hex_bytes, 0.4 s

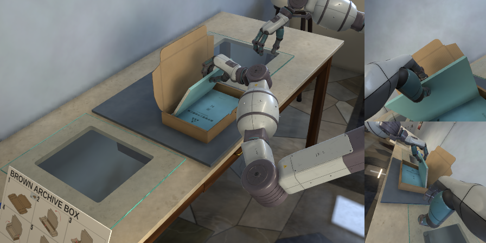R 348 917 1792, -15 99 -6, -91 -16 -39, 48, tips 21 24 153, 30 92 155, 5 92 154. L 74 893 1545, -56 71 44, 55 71 -44, 5, tips 23 -40 152, 32 -66 154, 7 -66 153. Base. Camera 1102, -2 59 81, 100 4 0

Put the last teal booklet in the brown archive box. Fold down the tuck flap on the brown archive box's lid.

80080080080080080098180080080080080080080080080080CAF08868947FC803FFF80C82180F8027EE80C7FB7DF813800800800
